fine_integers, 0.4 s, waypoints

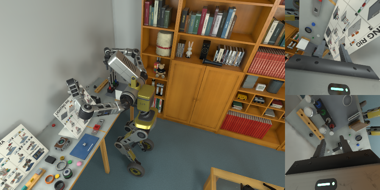R 441 -286 308, 0 0 -100, -95 33 0, 46. L 442 224 314, 11 -33 -94, 95 32 0, 45. Base. Camera -389 1094 1227, 24 -75 -62, -94 -33 3
44114,-28584,30813,18240,-25570,46,4567,44215,22417,31393,16554,23057,-2961,4489,0,0,0

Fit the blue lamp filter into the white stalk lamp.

41308,-18642,28626,23798,-20519,35,4567,44222,22406,31432,16596,23058,-2917,4489,-8,-7,-2
